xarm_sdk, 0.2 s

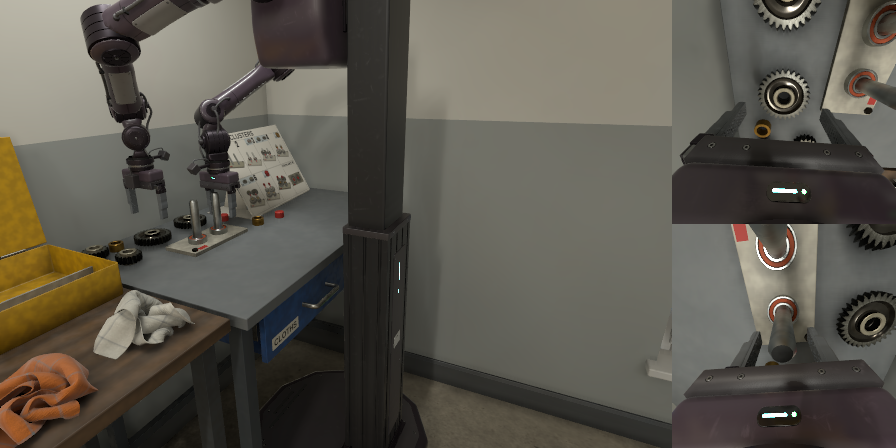R 392 -19 870, 0 0 -100, 100 0 0, 66. L 529 127 892, 0 0 -100, -100 0 0, 108. Base. Camera -457 893 1237, 43 -84 -32, -89 -45 -1
right.set_servo_cartesian([391.6, -18.9, 869.6, 180.0, 0.1, 90.0])
right.set_gripper_position(507)
left.set_servo_cartesian([528.5, 126.9, 892.4, -179.9, -0.3, -90.2])
left.set_gripper_position(832)
base.move(0.0, 0.0, 0.0)

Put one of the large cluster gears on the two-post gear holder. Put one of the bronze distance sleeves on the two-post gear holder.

right.set_servo_cartesian([387.4, -48.3, 875.3, 180.0, 0.0, 90.0])
left.set_servo_cartesian([528.6, 126.4, 892.7, -179.9, -0.2, -90.2])
base.move(-0.1, 0.0, 0.0)
